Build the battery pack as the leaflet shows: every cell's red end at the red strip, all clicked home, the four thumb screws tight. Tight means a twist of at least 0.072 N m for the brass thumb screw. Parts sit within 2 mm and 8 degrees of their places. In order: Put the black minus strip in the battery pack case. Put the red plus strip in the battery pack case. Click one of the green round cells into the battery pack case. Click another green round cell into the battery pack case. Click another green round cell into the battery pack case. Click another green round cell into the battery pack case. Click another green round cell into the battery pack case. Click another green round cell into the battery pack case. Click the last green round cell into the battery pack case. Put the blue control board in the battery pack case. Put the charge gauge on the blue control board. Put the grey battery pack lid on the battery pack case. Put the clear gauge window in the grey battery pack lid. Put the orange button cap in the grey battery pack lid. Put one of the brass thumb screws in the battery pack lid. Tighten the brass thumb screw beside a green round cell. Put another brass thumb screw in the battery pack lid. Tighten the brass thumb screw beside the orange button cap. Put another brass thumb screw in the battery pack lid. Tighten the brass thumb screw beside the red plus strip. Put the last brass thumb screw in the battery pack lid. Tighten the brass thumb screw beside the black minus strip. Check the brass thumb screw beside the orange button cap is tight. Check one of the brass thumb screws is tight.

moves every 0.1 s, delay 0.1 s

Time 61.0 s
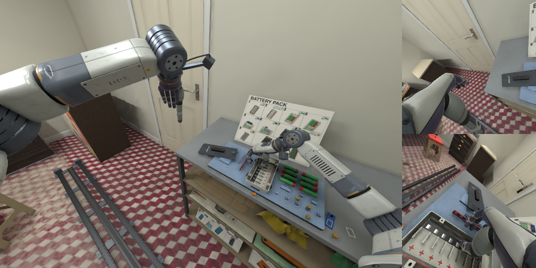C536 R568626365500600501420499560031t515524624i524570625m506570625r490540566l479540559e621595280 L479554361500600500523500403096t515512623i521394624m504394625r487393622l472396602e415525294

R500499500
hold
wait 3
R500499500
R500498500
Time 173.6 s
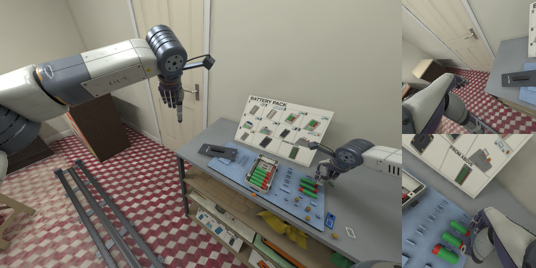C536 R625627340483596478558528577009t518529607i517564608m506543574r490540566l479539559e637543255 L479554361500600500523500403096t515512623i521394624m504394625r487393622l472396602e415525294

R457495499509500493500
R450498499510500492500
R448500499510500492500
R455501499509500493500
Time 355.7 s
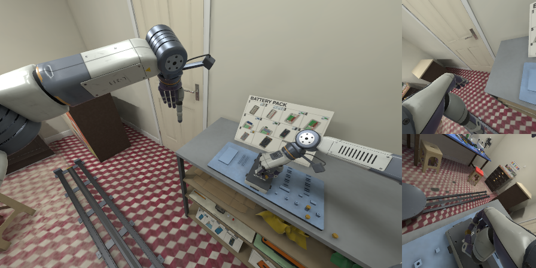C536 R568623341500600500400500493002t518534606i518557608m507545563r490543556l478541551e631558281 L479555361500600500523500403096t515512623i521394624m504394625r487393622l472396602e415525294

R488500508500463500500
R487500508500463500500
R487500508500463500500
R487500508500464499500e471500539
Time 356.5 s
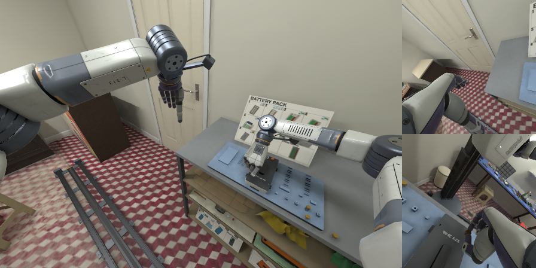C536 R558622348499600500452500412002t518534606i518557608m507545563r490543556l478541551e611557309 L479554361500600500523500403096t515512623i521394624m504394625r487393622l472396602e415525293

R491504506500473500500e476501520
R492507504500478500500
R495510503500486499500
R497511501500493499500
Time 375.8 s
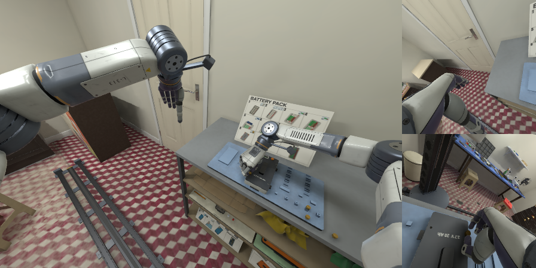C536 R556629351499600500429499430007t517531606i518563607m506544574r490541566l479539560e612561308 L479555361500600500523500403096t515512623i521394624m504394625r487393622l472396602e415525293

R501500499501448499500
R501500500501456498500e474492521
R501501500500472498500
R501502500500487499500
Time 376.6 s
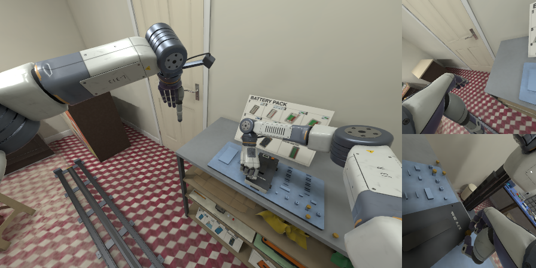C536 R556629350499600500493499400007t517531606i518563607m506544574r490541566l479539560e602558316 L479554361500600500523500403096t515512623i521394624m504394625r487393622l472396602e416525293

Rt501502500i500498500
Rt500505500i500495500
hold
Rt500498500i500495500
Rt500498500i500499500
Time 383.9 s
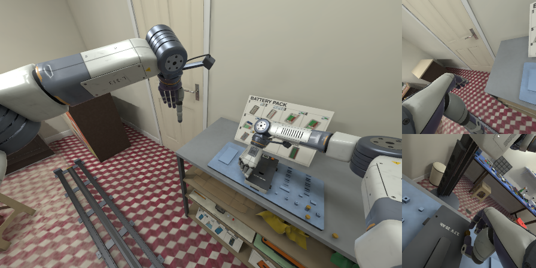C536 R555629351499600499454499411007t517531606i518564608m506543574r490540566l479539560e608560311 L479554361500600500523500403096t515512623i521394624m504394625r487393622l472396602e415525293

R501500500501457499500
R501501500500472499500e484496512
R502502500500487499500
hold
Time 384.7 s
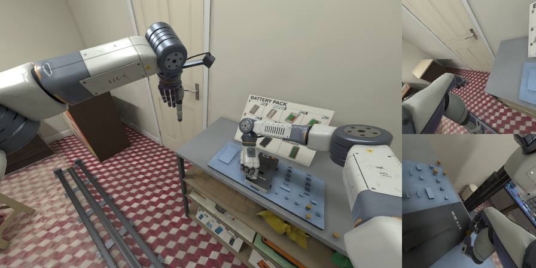C536 R556629350500600500495500400007t517531606i518564608m506543574r490540566l479539560e601557316 L479553361500600500523500403096t515512623i521394624m504394625r487393622l472396602e416525293

Rt500504500i500495500
hold
hold
Rt500498500i500495500
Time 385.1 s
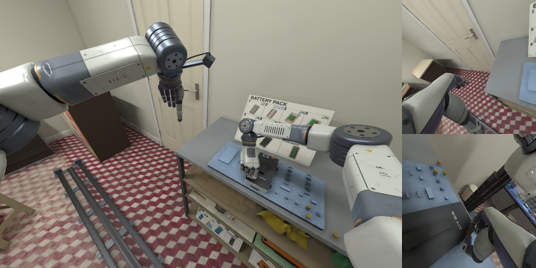C536 R556629350500600500495500400003t517532606i518559608m506543574r490540566l479539560e601557316 L479553361500600500523500403096t515512623i521394624m504394625r487393622l472396602e416525293

Rt500499500i500499499
Rt501502499i501497498m500500498r500501498l500501498
Rt501505498i501495497m500500497r500500497l501500497
Rm500500497r500500497l501501497
R500500500500504500500t500505498i501494497m500500497r500500497l501501497
R499500501500516500500m500500497r500500497
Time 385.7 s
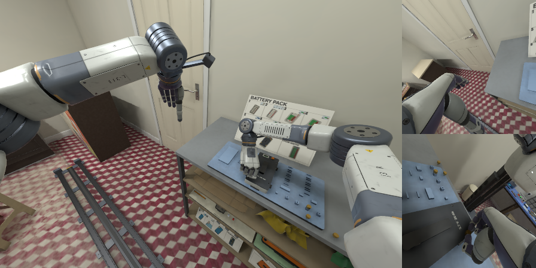C536 R556629350500600500493500400002t518534606i518558607m506543571r490540563l479540556e601557316 L479553361500600500523500403096t515512623i521394624m504394625r487393622l472396602e416525293

R499500501500530500500t500505498m500500497r500500497l500500498
R499500501500544500500m500500497r500500497l500500498
R500500501500553500500m500500497l500500498e531500474
R500500502500557500500m500500497r500501497l500501498
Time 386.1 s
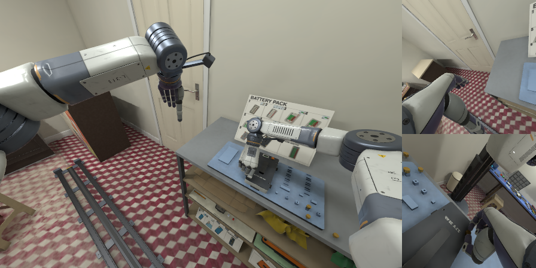C536 R556629351500600500444500417001t517534606i519558607m506544567r490540559l479540553e609559310 L479554361500600500523500403096t515512623i521394624m504394625r487393622l472396602e415525293

R500500501500558500500
R500500501500558500500i501494498m500501497l500501498e535497461
R500500501500558501500r499501499
R500500501500556501500
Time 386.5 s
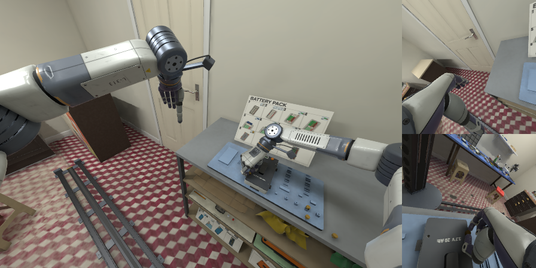C536 R556630352500600499402500481002t517534606i519558608m506544563r490541557l478541551e622559296 L479555361500600500523500403096t515512623i521394624m504394625r487393622l472396602e415525294

R501500500500554500500t501504498i501496498m500501499r500501499
R500500500500548500500r500501499
R500501500500542500500t501505498i501495497
R500501500500538500500t501506497i501494497
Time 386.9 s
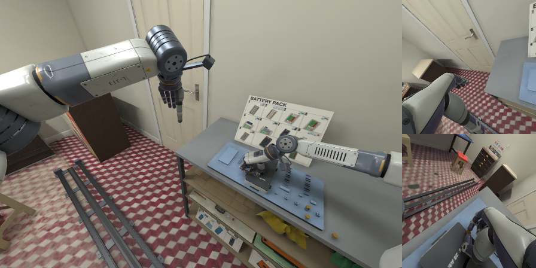C536 R556630352499600499411500545002t517534606i519558608m506545562r490542556l478541551e630558284 L479554361500600500523500403096t515512623i521394624m504394625r487393622l472396602e415525294

R500501500500537499500r500501500
R499501500500536499500
R499501499500536499500
R499501499500539499500
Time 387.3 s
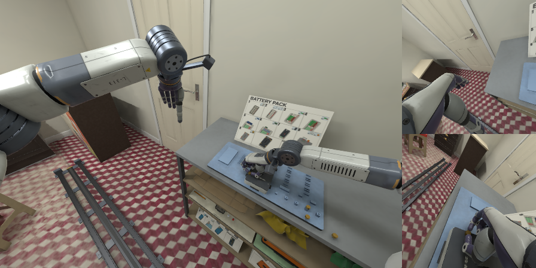C536 R557630351499600499442500582002t516534606i519558608m506545562r490543556l478541551e631558280 L479554361500600500523500403096t515512623i521394624m504394625r487393622l472396602e415525294

R499501500500542499500
R499501500500546499500e490500522
R499501500500551499500
R499501500500555498500
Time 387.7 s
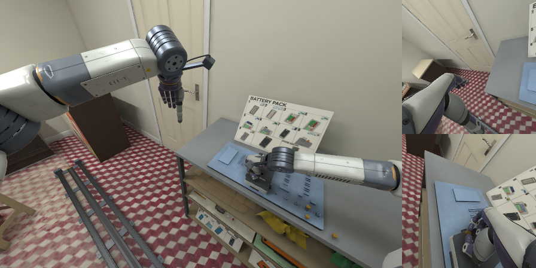C536 R557630351498600499499501600002t516534606i519558608m506545562r490543556l478541551e628559287 L479554361500600500523500403096t515512623i521394624m504394625r487393622l472396602e415525294

R499501500500558498500
R499501500500559498500e462503551
R499501500499559498500
R499501500499558498500
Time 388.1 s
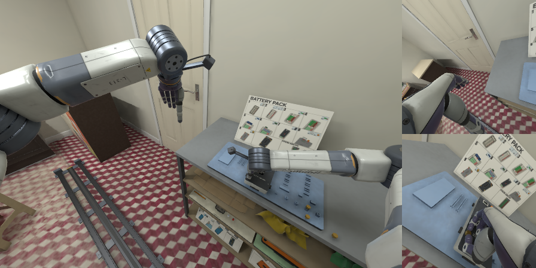C536 R557629351497600500570502572002t516534606i519558608m506545562r490543556l478541551e616560304 L479554361500600500523500403096t515512623i521394624m504394625r487393622l472396602e415525294

R498501500498558498500
R498501500498555498500e467506528
R498501501498547498500e471496523
R499500501499537498500t503505498e478488517
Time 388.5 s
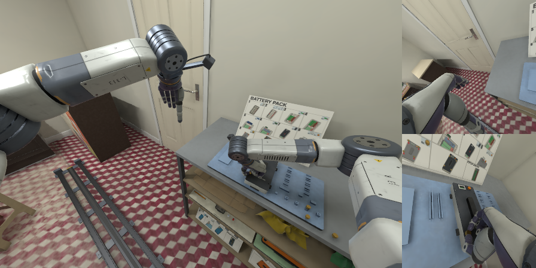C536 R557630350498600500600502507002t516534606i519558608m506545562r490543556l478541551e604562314 L479554361500600500523500403096t515512623i521394624m504394625r487393622l472396602e415525294

R499500501499521499500
hold
hold
Ri501494497e498494502
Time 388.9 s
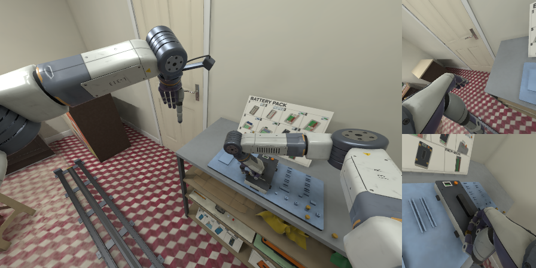C536 R557630350499600500599501488002t517534606i519558608m506545562r490543556l478541551e601561317 L479555361500600500523500403096t515512623i521394624m504394625r487393622l472396602e415525294

R500498502500497499500t501502499i500497498
R500498502500486499500t500499500i500501500e502487500
R501498502500473499500t500497501i500503500
R501500501500458500500t500496500i500504500
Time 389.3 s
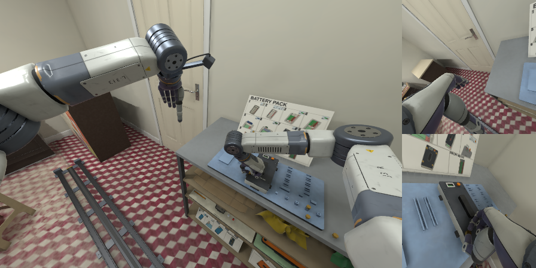C536 R557629350499600500599501512005t518532606i519561608m506545562r490543556l478541551e602556316 L479555361500600500523500403096t515512623i521394624m504394625r487393622l472396602e415525293

R501500501500448500500t500498500e526491480
R501500501500443500500i499502500m500499505r500498503l500500503
R501499501500442500500m500498507r500497504l500499503
R501500501501442500500m500498507r500498506l501498506
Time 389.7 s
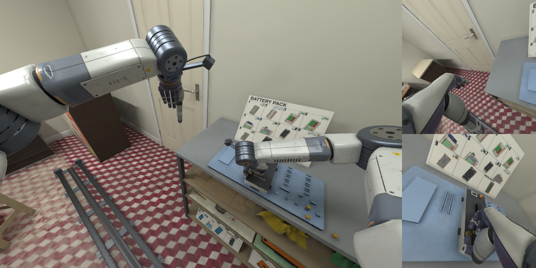C536 R557629351499600499571502570007t518531606i518563608m506544567r490541559l478541553e613554306 L479554361500600500523500403096t515512623i521394624m504394625r487393622l472396602e415525294

R501500501501442500500m500500506l500499504
R501500501501441500500m500500505l500500503
R500499501501442501500r500500502l500500502
R500499501501448501500r500500502
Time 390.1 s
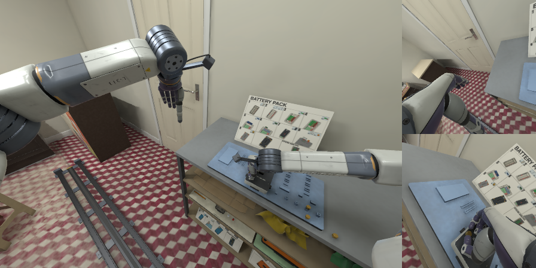C536 R557629351500600499501501600007t518531606i518563608m506543574r490540563l478540558e627556289 L479554361500600500523500403096t515512623i521394624m504394625r487393622l472396602e415525294

R500500502501454501500i500500499r500500502
R500500502500458501500r500500502l500500501
R500500502500461501500t500500501
R500499502500464501500e501496499 Le500500500
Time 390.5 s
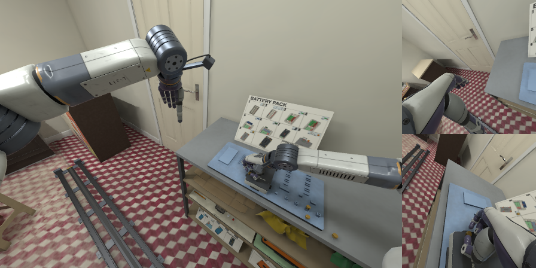C536 R556629351500600499440501580007t518531606i518563607m506543574r490540566l478540559e631556281 L479554361500600500523500403096t515512623i521394624m504394625r487393622l472396602e415525294

R501500501500465501500l501499501
R500500501501464501500
R499501501501463500500e495503512
R499500501500462500500
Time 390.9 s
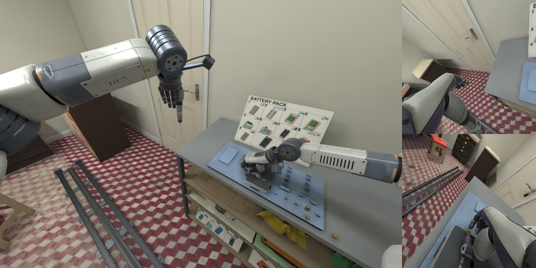C536 R556629352500600500413500549007t518531607i518563607m506543574r490540566l479539560e630555284 L479554361500600500523500403096t515512623i521394624m504394625r487393622l472396602e415525294

R499499500500457500500
R498499500500451501500
R498500499500447501500
R498500499500444501500
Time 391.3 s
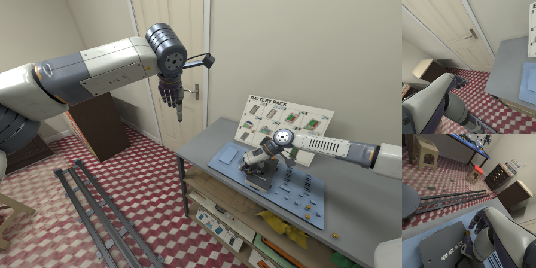C536 R556628351500600500402500479007t518531607i518563607m506543574r490540566l479539560e623556294 L479554361500600500523500403096t515512623i521394624m504394625r487393622l472396602e415525294

R499500499500442500500
R499500499500441500500
R499501498500441499500e462499538
R500501498500441499500
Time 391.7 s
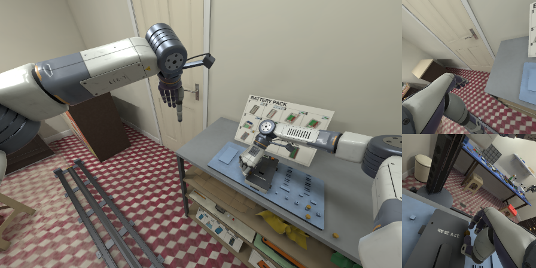C536 R555629351499600500437499422007t518531607i518563607m506543574r490540566l479539560e611558309 L479554361500600500523500403096t515512623i521394624m504394625r487393622l472396602e415525293

R501500499500446499500
R501500499500455499500
R501501499500470499500e484496512
R501503500
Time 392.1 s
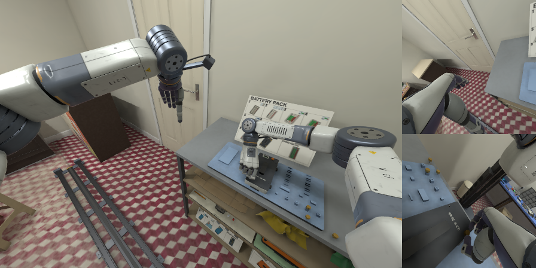C536 R555629350499600499494499400007t518531607i518563607m506543574r490540566l479539560e601558316 L479554361500600500523500403096t515512623i521394624m504394625r487393622l472396602e415525293

R501502500500496499500
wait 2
Rt500501499i500499500
Rt500505500i500495501
hold
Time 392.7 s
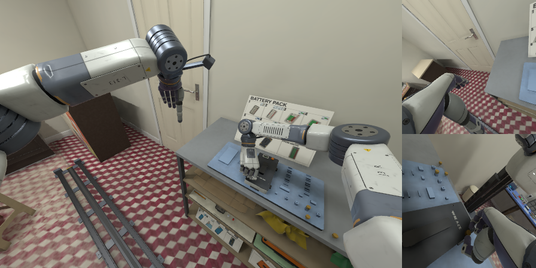C536 R556630350500600499497499400006t518531606i518563608m506543574r490540566l479539560e600557317 L479554361500600500523500403096t515512623i521394624m504394625r487393622l472396602e415525294

Rt500502500i501495500
Rt500498499
R500501500t500500498i500497498l500500499
Rt500503498i500496497m500500497r500500497l500500498
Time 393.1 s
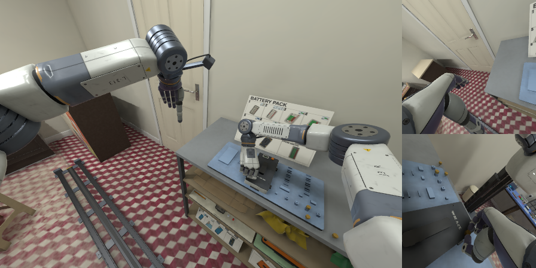C536 R556630350500600499497499400003t518533606i518558608m507543574r490540566l479539559e600557317 L479554361500600500523500403096t515512623i521394624m504394625r487393622l472396602e415525294

Rt501506498i501495497l501500497
Rm500500497r500500497
R500500501500508500500t501506498i501494497m500500497r500500497l501500497
R501500501500521500500m500500497r500500497
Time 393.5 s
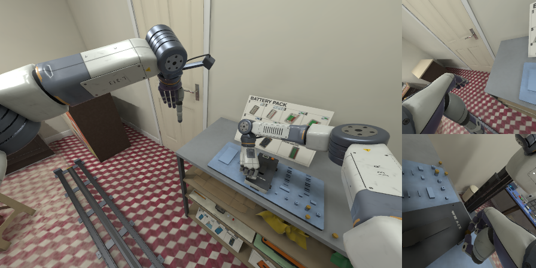C536 R556630351500600499491499400001t518534606i518558608m507543569r490540562l480539556e601557317 L479554361500600500523500403096t515512623i521394624m504394625r487393622l472396602e415525294

R501500501500537500500m500500497r500500497l500500498
R501501502500549500500m500500497r500500497l500500498e526502481
R500501502500555499500
R501501501500558499500i501493497m500500497r500501498l500501498
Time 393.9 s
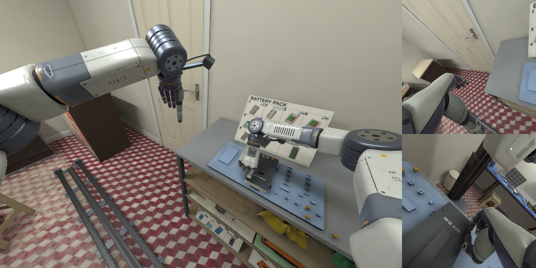C536 R556629351500600500440500420001t518534606i518558608m507543566r491540559l479539554e610558310 L479554361500600500523500403096t515512623i521394624m504394625r487393622l472396602e415525294

R501501501500559500500e536499464
R501501501500559501500
R501501501500558500500m500501498r499501499l500501499
R501501500500557500500
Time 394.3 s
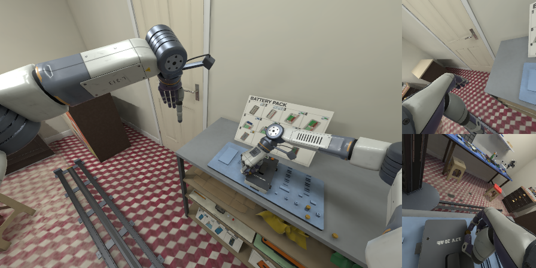C536 R556630352501600499401500486001t518534606i518558608m507544564r490541558l479540552e623558296 L479554361500600500523500403096t515512623i521394624m504394625r487393622l472396602e415525294

R501501500500553500500
R501501500500546500500m500501500r500501499l500501499
R500501500500540500500
R500501500501537500500
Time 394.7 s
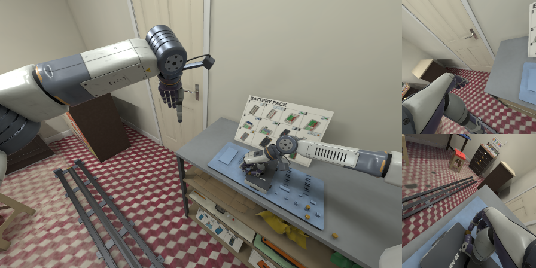C536 R557630352500600498412501548002t518534606i518558608m507545563r490542556l478541551e630557284 L479554361500600500523500403096t515512623i521394624m504394625r487393622l472396602e415525294

R500501500501536500500e506498490
R499501500500535500500
R499501499500536500500
R499501499500538499500
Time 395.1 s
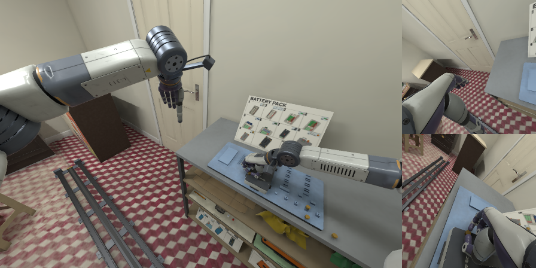C536 R557630352499600498445501583002t517534606i518558608m507545563r490542556l478542551e631558281 L479555361500600500523500403096t515512623i521394624m504394625r487393622l472396602e415525294

R499501500500540499500
R499501500500544499500
R499501500500550499500
R499501500500555499500e475500543
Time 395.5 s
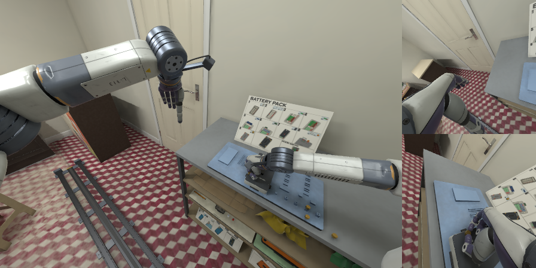C536 R557630351498600499509501600002t517534606i518558608m507545563r490542556l478542551e628559287 L479555361500600500523500403096t515512623i521394624m504394625r487393622l472396602e415525294

R499501500499558499500
R499501500499559498500
R499501500499559498500
R498501501499559498500e459506542
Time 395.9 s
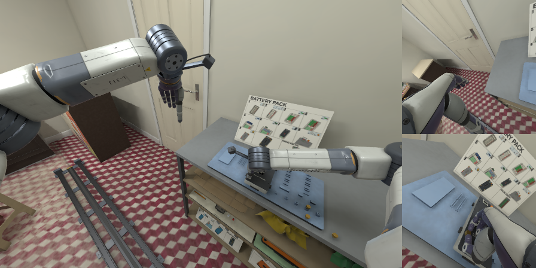C536 R557630351498600500571502571002t517534606i518558608m507545563r490542556l478542551e616559304 L479554361500600500523500403096t515512623i521394624m504394625r487393622l472396602e415525294

R498501501499559498500
R498501501499556498500e466508528
R498501501499547499500e474501520
R499501501498535499500e480492515
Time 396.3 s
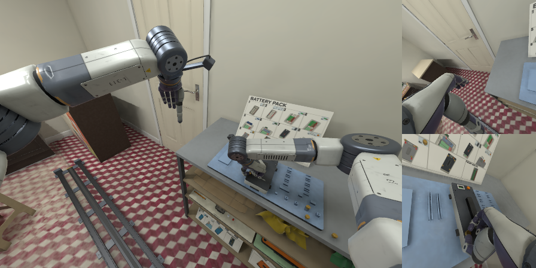C536 R557630350499600501600501500002t516534606i518558608m507545563r490542556l478542551e604562315 L479555361500600500523500403096t515512623i521394624m504394625r487393622l472396602e415525294

R499501501499519499500
hold
R500501501499501500500
hold
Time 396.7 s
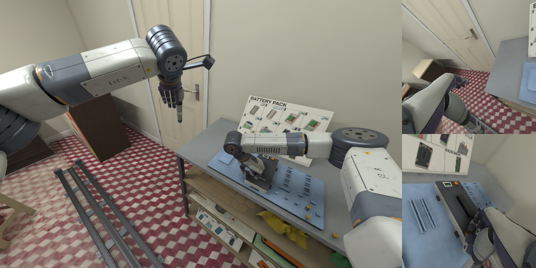C536 R557630350499600501599501489002t516534606i518558608m507545563r490542556l478542551e601560317 L479554361500600500523500403096t515512623i521394624m504394625r487393622l472396602e415525294

hold
R500500501t503504498i501494497r500501499e499495501
R500499502499497500500t501502500i500498499r500501500e498490502
R500498502499486500500t500499500i500501500r500499500e501486499
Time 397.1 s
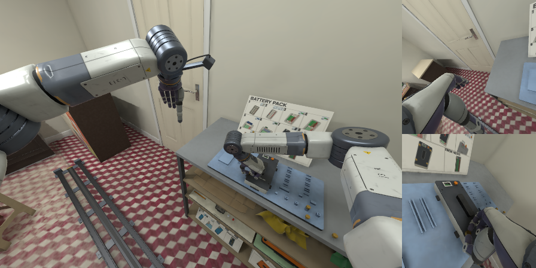C536 R557629350499600500600501491003t517534606i518558608m507545563r490543556l478542551e601558317 L479554361500600500523500403096t515512623i521394624m504394625r487393622l472396602e415525294

R501499502500472500500t500497500i500503500r500499500
R501500501500458500500t500496501i500504500
R501500500500448500500t500498500m500500501r500500501e526492480
R501499500500443500500i499502500m500499505r500500503l500499501
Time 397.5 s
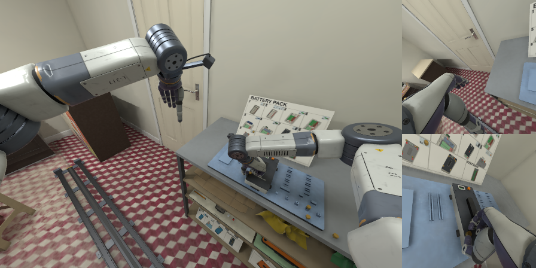C536 R557629351499600499592501538008t517530607i518562608m507545563r490542556l478542551e607554312 L479554361500600500523500403096t515512623i521394624m504394625r487393622l472396602e415525293

R501499501500441500500m500498507r500499504l501498505
R500500501500441501500i500501499m500498508r500499507l500499504
R500500502501441501500t501500500m500500506l500499503
R500501501501441501500r500499504l501498503
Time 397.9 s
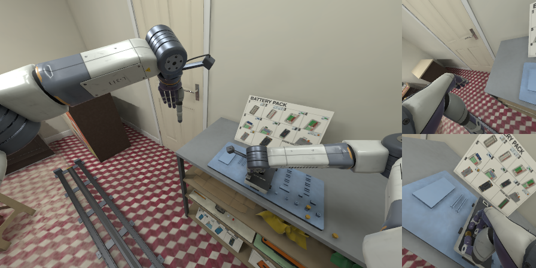C536 R557629351499600498538502592007t517531606i518563608m507543572r490541563l478540555e621554298 L479554361500600500523500403096t515512623i521394624m504394625r487393622l472396602e415525294

R500500501501442501500r500500502
R500500501501448501500m500500501r500500502l501499502
R500499501501454501500
R500500501500459501500l500501501e508498485 Le500500500
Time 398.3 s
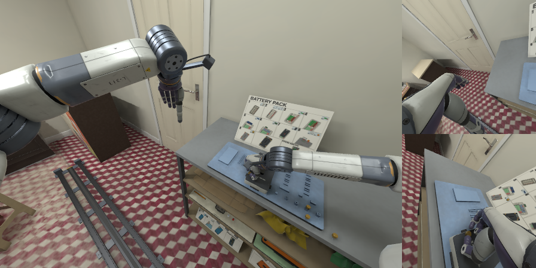C536 R557629351500600499468501595008t518531606i518564608m507544574r490540566l479538558e630556283 L479554361500600500523500403096t515512623i521394624m504394625r487393622l472396602e415525294

R500500502500462501500
R500500502500467502500l500501501
R500501501500479501500
R500502501l500500501
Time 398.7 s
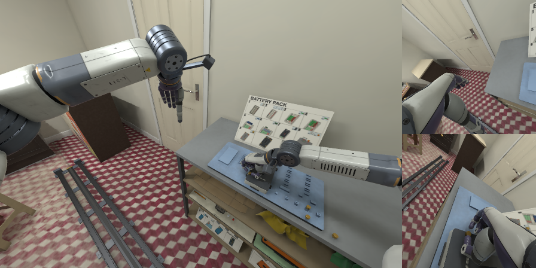C536 R557629352500600499432501573007t518531606i518564608m507544574r490540566l479539559e631555282 L479554361500600500523500403096t515512623i521394624m504394625r487393622l472396602e415525294

hold
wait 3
R501500500
R502500499
hold
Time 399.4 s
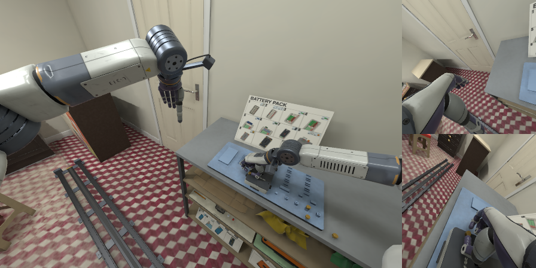C536 R557630352500600498431501572008t518531606i518564608m507544574r490540566l479539560e631555282 L479554361500600500523500403096t515512623i521394624m504394625r487393622l472396602e415525294

hold
hold
Rt500505500i500495500
hold
Ri501495500
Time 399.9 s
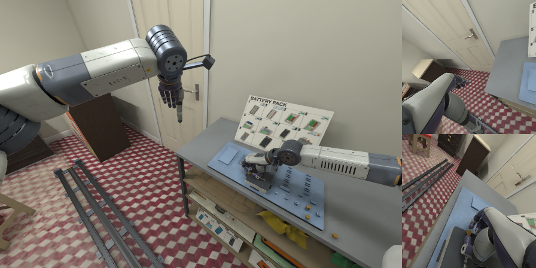C536 R557630351500600498431501572004t518533606i518561608m507544574r490540566l479539560e631555281 L479554361500600500523500403096t515512623i521394624m504394625r487393622l472396602e415525294

Rt500498500i501495500
Rt500499499i500499499
Rt500502498i500497498m500500498r500500498l500500498
Rt501506497i501496497m500500497r500500497
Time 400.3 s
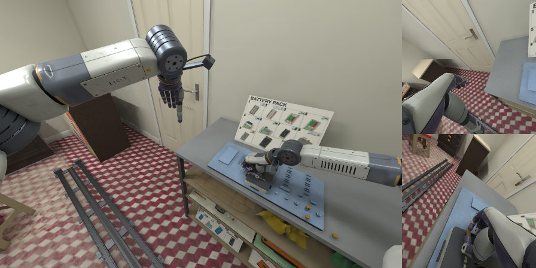C536 R557630351500600498431501572003t518532606i518558608m507544574r490540566l479539560e631555281 L479554361500600500523500403096t515512623i521394624m504394625r487393622l472396602e415525294

Rm500500497l501500497
R500500500500502500500t501506498i501494498m500500497r500500497l501501497
R500501500500513500500m500500497r500500497
R500501499500526500500m500500497l500500498
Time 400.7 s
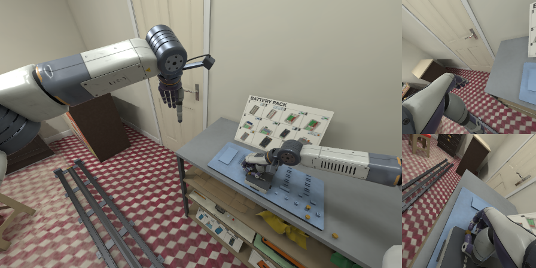C536 R557630352500600498432501573002t518534606i519558608m507544570r490540562l479539556e631555281 L479554361500600500523500403096t515512623i521394624m504394625r487393622l472396602e415525294

R501501499500536500500i501494497m500500497r500500497l500500498
R501501499500540499500m500500497l500500498
R501501500500544499500
R500501500500550499500m500500497r499501498l500501498
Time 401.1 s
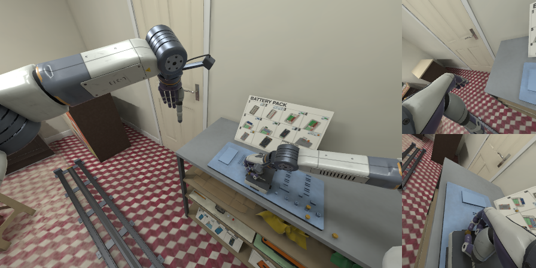C536 R557630351500600498473502596002t518534606i518558608m507544566r491540559l479540553e630556284 L479554361500600500523500403096t515512623i521394624m504394625r487393622l472396602e415525294

R500501499500555499500
R500501500500559499500
R500501500500559499500m500501499r500501498l500501499e463500549
R500501500500559498500
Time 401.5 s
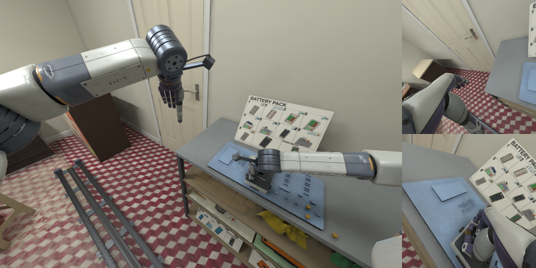C536 R558630351499600499545502589002t518534606i518558608m507544564r490541557l479541552e619556300 L479554361500600500523500403096t515512623i521394624m504394625r487393622l472396602e415525294

R500501500499559498500e459502542
R500501500499560498500r500502499
R499501500499558499500
R499501501499549499500e475506519
